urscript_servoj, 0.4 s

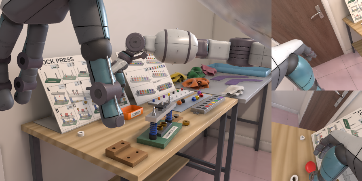R joints 127 40 -87 70 103 -59 -24, 946 -196 102, -1 0 -100, 64 77 0, 52, tips 21 22 154, 34 94 154, 10 94 155. L joints 132 85 -62 123 86 -88 37, 598 428 306, 0 0 -100, -100 0 0, 119, tips 22 14 152, 30 -130 154, 6 -130 154. Torso joints 268. Base. Camera 396 625 387, 45 -86 -24, -88 -47 2
servoj([2.2164, 0.6957, -1.5129, 1.2236, 1.8057, -1.0316, -0.4141]) # right
rq_move(144) # right
set_thumb([0.021, 0.022, 0.154]) # right
set_index([0.034, 0.094, 0.154]) # right
set_middle([0.010, 0.094, 0.155]) # right
servoj([2.2978, 1.4849, -1.0838, 2.1395, 1.4927, -1.5370, 0.6447]) # left
rq_move(0) # left
set_thumb([0.022, 0.014, 0.152]) # left
set_index([0.030, -0.130, 0.154]) # left
set_middle([0.006, -0.130, 0.154]) # left
set_torso([0.268])
set_base([0.000, 0.000, 0.0000])

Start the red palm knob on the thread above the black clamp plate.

servoj([2.1632, 0.6554, -1.4958, 1.1305, 1.8675, -1.0433, -0.6138]) # right
servoj([2.2983, 1.4845, -1.0833, 2.1388, 1.4942, -1.5372, 0.6448]) # left
